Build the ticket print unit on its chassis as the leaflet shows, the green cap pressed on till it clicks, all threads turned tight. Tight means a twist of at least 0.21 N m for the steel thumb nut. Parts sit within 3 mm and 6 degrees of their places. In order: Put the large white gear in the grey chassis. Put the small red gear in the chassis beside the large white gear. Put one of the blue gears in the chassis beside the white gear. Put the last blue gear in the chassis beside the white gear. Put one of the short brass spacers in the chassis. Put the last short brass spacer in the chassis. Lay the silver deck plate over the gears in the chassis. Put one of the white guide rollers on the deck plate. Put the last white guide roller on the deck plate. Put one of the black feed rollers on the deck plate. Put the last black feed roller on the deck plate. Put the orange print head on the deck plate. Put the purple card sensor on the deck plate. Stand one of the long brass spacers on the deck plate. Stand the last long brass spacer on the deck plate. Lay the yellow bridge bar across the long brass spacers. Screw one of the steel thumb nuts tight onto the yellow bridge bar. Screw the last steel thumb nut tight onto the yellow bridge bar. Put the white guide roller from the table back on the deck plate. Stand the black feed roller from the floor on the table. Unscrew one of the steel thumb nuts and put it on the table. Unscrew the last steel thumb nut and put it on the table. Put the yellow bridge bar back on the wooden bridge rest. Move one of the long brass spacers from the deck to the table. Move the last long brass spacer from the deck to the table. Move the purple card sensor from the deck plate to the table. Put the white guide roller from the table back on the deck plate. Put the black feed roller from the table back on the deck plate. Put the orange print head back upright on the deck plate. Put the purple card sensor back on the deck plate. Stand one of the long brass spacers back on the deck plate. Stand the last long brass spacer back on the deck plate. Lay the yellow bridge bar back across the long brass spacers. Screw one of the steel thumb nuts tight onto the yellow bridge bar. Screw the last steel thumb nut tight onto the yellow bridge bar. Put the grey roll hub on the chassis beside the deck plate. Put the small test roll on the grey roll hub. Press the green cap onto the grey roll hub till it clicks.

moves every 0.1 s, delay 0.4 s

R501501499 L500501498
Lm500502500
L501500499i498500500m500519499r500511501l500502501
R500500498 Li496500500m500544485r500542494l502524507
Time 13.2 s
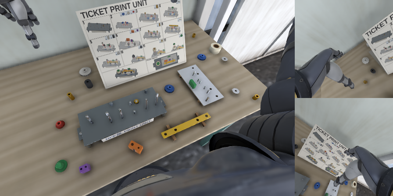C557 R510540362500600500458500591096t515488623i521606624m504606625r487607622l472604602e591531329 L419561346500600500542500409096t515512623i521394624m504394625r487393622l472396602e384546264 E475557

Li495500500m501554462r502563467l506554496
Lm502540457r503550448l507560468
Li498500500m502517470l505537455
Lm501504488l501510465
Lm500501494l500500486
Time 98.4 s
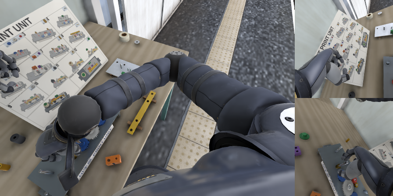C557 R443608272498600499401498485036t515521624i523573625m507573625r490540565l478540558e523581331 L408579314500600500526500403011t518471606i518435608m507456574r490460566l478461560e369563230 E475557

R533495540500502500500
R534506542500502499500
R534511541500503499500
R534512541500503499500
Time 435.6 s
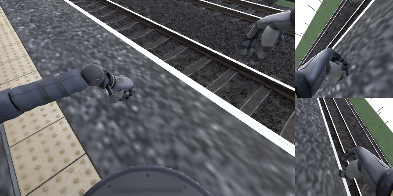C550 R573559340500600500508500600036t515521625i523572625m506573625r490540566l479539559e632537266 L475625355494599508419500442012t515472624i515436625m507455562r490457556l478458551e391575294 E500550

L502472478485497489500
L502473478485497488500
L501473478486497488500
L501473477486497488500e491496491
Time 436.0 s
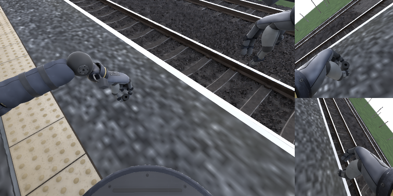C550 R573559340500600500508500600036t515521625i523572625m506573625r490540566l479539559e632537266 L477612345510599487422500438012t515472624i515436625m507455562r490457556l478458551e387572292 E500550

L502473477486497488500
L503471475486497488500
L503469473487497488500
L503467472489497490500
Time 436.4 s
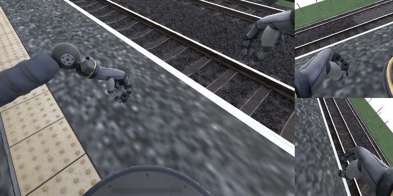C550 R573559340500600500508500600036t515521625i523572625m506573625r490540566l479539559e632537266 L478600335528590468425500434012t515472624i515436625m507455562r490457556l478458551e383570288 E500550

L503468472492498493500
L503474477496499496500
L502483485498500498500
L501492492
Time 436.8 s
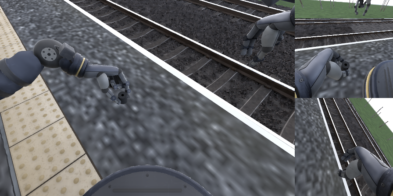C550 R573559340500600500508500600036t515521625i523572625m506573625r490540566l479539559e632537266 L480586324545576453428500431012t515472624i515436625m507455562r490457556l478458551e379569283 E500550

hold
hold
hold
hold
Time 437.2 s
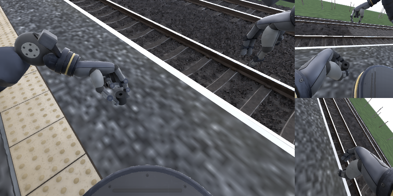C550 R573559340500600500508500600036t515521625i523572625m506573625r490540566l479539559e632537266 L481577316549571450429500430012t515472624i515436625m507455562r490457556l478458551e376566280 E500550

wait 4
R500498499e499496503 L500498499e501495501
R500494499e499493503 L500494499e501492502
R500490499e499490503 L500490499e501490502
R500488500e499487503 L500489500e501489502
R499484500e499483503 L500484500e501484502
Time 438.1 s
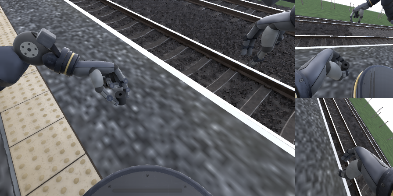C550 R573559340500600500508500600036t515521625i523572625m506573625r490540566l479539559e632537266 L481576315549571449429499430012t515472624i515436625m507455562r490457556l478458551e376566280 E500550

R499482499e499481503 L500482499e501482502
R500479499e499480503 L500479499e502481502
R500476499e499478503 L500476499e502479503
R500476499e498478504 L500476499e502480503
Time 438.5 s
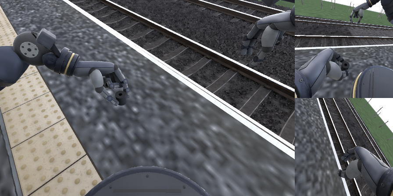C550 R573559340500600500508500600036t515521625i523572625m506573625r490540566l479539559e632537266 L481576315549571449429499430012t515472624i515436625m507455562r490457556l478458551e376565279 E500550

R500478499e498479503 L500478499e502481503
R500481500e499481503 L500481499e502483502
R500481500e499480503 L500481500e502482502
R500480499e499479503 L500480500e502480502
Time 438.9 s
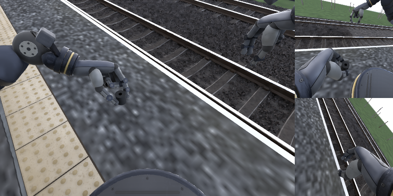C550 R573558340500600500508500600036t515521625i523572625m506573625r490540566l479539559e632537266 L481575315549571449429499430012t515472624i515436625m507455562r490457556l478458551e376565280 E500550

R500479499e499479503 L500480499e501479502
R500481499e499480503 L500481499e501481502
R500480499e499480503 L500480499e502482502
R500479499e499479503 L500478499e502481502
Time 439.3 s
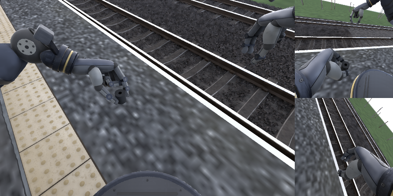C550 R573558340500600500508500600036t515521625i523572625m506573625r490540566l479539559e632536266 L481574315549571449429499430012t515472624i515436625m507455562r490457556l478458551e376564280 E500550

R500480499e499478503 L500480499e502480502
R500480499e499478503 L500480499e502479502
R500478499e499477503 L500478499e502478502
R500476499e498476503 L499477499e502478503
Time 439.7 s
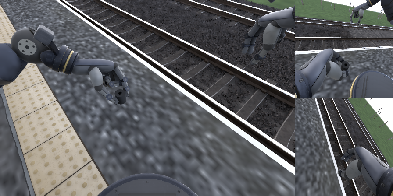C550 R573557339500600500508500600036t515521625i523572625m506573625r490540566l479539559e632536266 L481574315549571449429499430012t515472624i515436625m507455562r490457556l478458551e376564279 E500550

R500480499e498480503 L499480499e502482503
R500483499e498484504 L500483500e502485503
R500485499e499484504 L500484500e503485503
R500481499e499480504 L500481499e502482503
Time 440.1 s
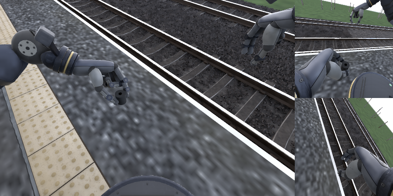C550 R573558339500600500508500600036t515521625i523572625m506573625r490540566l479539559e632537266 L481575315549571449429499430012t515472624i515436625m507455562r490457556l478458551e376565279 E500550

R500481499e499479503 L500482499e502481502
R500480499e498479504 L500480499e502480502
R500480499e499479504 L500480499e502480502
R500478499e498477504 L500478499e502480503
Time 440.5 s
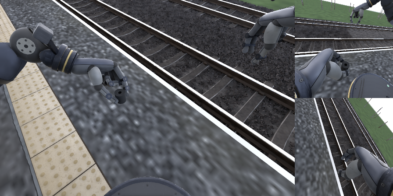C550 R573557339500600500508500600036t515521625i523572625m506573625r490540566l479539559e632536266 L481574315549571449429499430012t515472624i515436625m507455562r490457556l478458551e376564279 E500550

R500479499e498478504 L500480499e502481503
R500480499e498480504 L500481499e502481503
R500482499e498481504 L500481499e502482503
R500482499e498481504 L500481499e502483503
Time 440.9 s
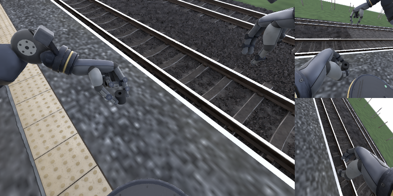C550 R573558339500600500508500600036t515521625i523572625m506573625r490540566l479539559e632535266 L481575315549571449429499430012t515472624i515436625m507455562r490457556l478458551e376563279 E500550

R499482499e498481504 L500482499e503484503
R499482499e498481504 L500483499e502484503
R500484499e499483504 L500484499e502485503
R500483499e499482504 L500483499e502484503
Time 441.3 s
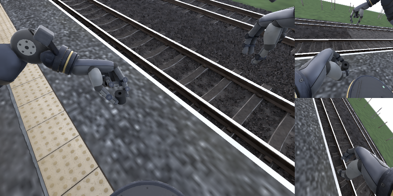C550 R573557339500600500508500600036t515521625i523572625m506573625r490540566l479539559e632536266 L481574315549571449429499430012t515472624i515436625m507455562r490457556l478458551e376564279 E500550

R500481499e499481504 L500481499e502482503
R500480499e498480504 L500481499e502482503
R500481499e498481504 L500482499e502483503
R500484499e499483504 L500484499e502485503
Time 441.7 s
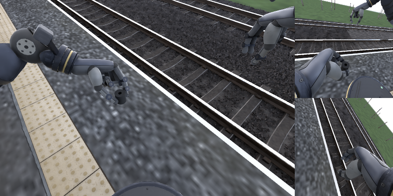C550 R573557339500600500508500600036t515521625i523572625m506573625r490540566l479539559e632535266 L481574315549571449429499430012t515472624i515436625m507455562r490457556l478458551e376563279 E500550

R500483499e499482504 L500483499e503484503
R500480499e498479504 L500480499e503481503
R500480499e498479504 L500480498e502481503
R500482499e498482504 L500482499e502483503
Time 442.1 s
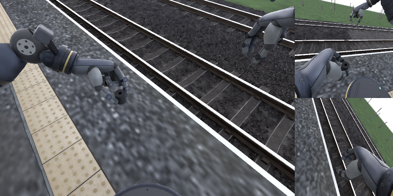C550 R573557339500600500508500600036t515521625i523572625m506573625r490540566l479539559e632536266 L481574315549571449429499430012t515472624i515436625m507455562r490457556l478458551e376564279 E500550

R500484499e498483504 L500484499e503485503
R500485499e499482504 L500484499e503485503
R500486498e499481503 L500486499e502483502
R500489498e499485503 L500489499e502486502
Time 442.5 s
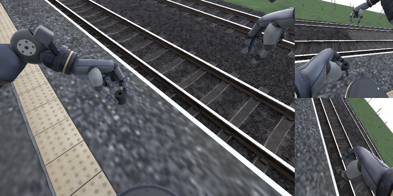C550 R573557339500600500508500600036t515521625i523572625m506573625r490540566l479539559e632536266 L481574315549571449429499430012t515472624i515436625m507455562r490457556l478458551e375564279 E500550

R500493499e498491504 L500493499e502491502
R499496499e498495505 L500496499e503498503
hold
hold
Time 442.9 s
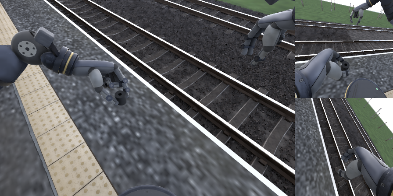C550 R573559339500600500508500600036t515521625i523572625m506573625r490540566l479539559e632537265 L481576314549571449429499430012t515472624i515436625m507455562r490457556l478458551e375565278 E500550

hold
hold
R500499499 L500499499
R500496499e498496504 L500496499e502497504
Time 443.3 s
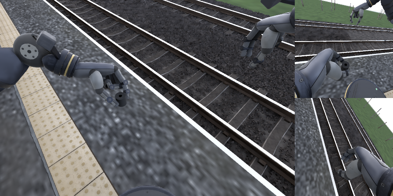C550 R573560339500600500508500600036t515521625i523572625m506573625r490540566l479539559e632537265 L481577314549571449429499430012t515472624i515436625m507455562r490457556l478458551e375565278 E500550

R500491499e498490504 L500491499e502491503
R500485499e498484505 L500485499e503486503
R500480498e498479504 L500480498e503482503
R500477498e498478505 L500477498e503480504
R500474499e497477506 L499474499e503478505
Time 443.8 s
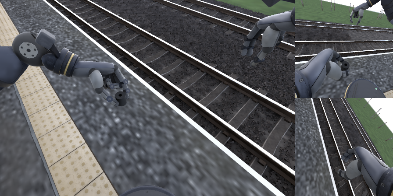C550 R573559339500600500508500600036t515521625i523572625m506573625r490540566l479539559e632537265 L481576314549571449429499430012t515472624i515436625m507455562r490457556l478458551e375565278 E500550

R500478499e497479506 L500477499e503481504
R500479499e498479505 L500479499e503482504
R500479499e498478505 L500480499e503481504
R500478499e498478505 L500479499e503480504
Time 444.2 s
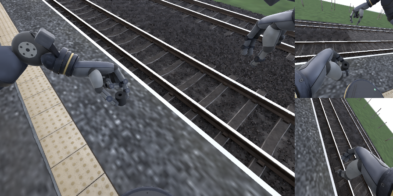C550 R573558339500600500508500600036t515521625i523572625m506573625r490540566l479539559e632538265 L481575314549571449429499430012t515472624i515436625m507455562r490457556l478458551e375566278 E500550

R500480498e498479504 L500481499e503481503
R500480498e498479504 L500480498e503481503
R500480499e498478505 L500479498e503480504
R500479499e498478505 L500478499e503480504
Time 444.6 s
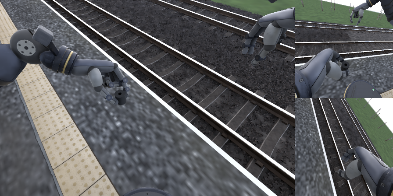C550 R573558339500600500508500600036t515521625i523572625m506573625r490540566l479539559e632536265 L481574314549571449429499430012t515472624i515436625m507455562r490457556l478458551e375564278 E500550

R500479499e498478505 L500479499e503480504
R500479498e498478505 L500480499e503480504
R500478498e498477505 L499479499e503480504
R500478499e498477505 L499479499e503480504
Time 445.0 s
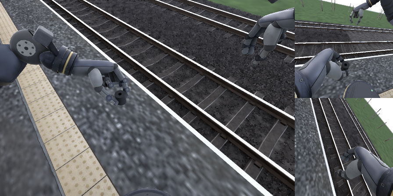C550 R573558339500600500508500600036t515521625i523572625m506573625r490540566l479539559e632538265 L481574314549571449429499430012t515472624i515436625m507455562r490457556l478458551e375566278 E500550

R500480499e498478505 L500479498e503480504
R500479499e498478505 L500479498e503480504
R500480498e498479505 L500480499e503481504
R500482498e498479505 L500482499e503482504
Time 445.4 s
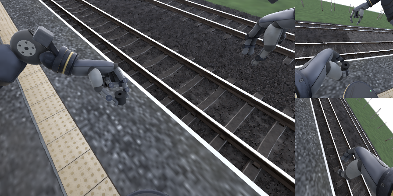C550 R573558339500600500508500600036t515521625i523572625m506573625r490540566l479539559e632538265 L481575314549571449429499430012t515472624i515436625m507455562r490457556l478458551e375566278 E500550

R500486499e499481504 L500486499e503483503
R499491499e498487505 L500492498e503489503
hold
hold
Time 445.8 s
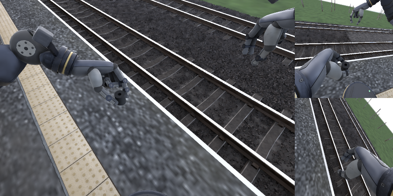C550 R573558339500600500508500600036t515521625i523572625m506573625r490540566l479539559e632538265 L481575314549571449429499430012t515472624i515436625m507455562r490457556l478458551e375565278 E500550

hold
L500499499
hold
hold
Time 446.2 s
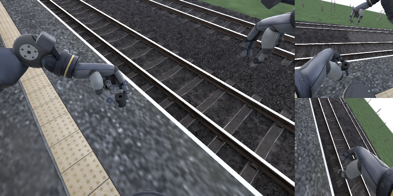C550 R573560339500600500508500600036t515521625i523572625m506573625r490540566l479539559e632537264 L481577314549571449429499430012t515472624i515436625m507455562r490457556l478458551e375565277 E500550

B494500504
B485500511
R500499496 B474500519
B465499526
R494499495 B455499534
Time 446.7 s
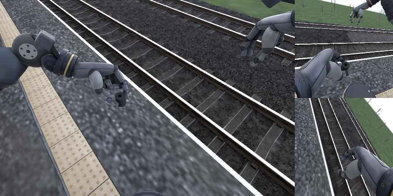C550 R573559339500600500508500600036t515521625i523572625m506573625r490540566l479539559e632537265 L481576314549571449429499430012t515472624i515436625m507455562r490457556l478458551e375565278 E500550

B448498537
R485496498 B442498541
L494500497 B437497544
B434497545
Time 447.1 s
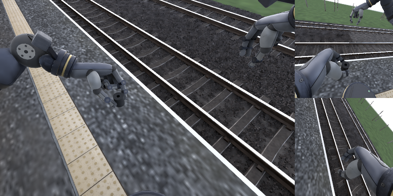C550 R570561339498600500508501600036t515521625i523572625m506573625r490540566l479539559e625537266 L478576314548571449429498430012t515472624i515436625m507455562r490457556l478458551e368565280 E500550

B432497546
B431497547
B432497547
R495499499 B435497546
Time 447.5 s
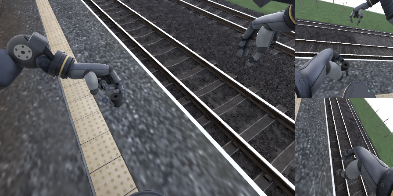C550 R570559339500600500508500600036t515521625i523572625m506573625r490540566l479539559e628536267 L478577314550570449429499430012t515472624i515436625m507455562r490457556l478458551e371565274 E500550

B439498542
L501501500 B444498538
B450498535
B459499530
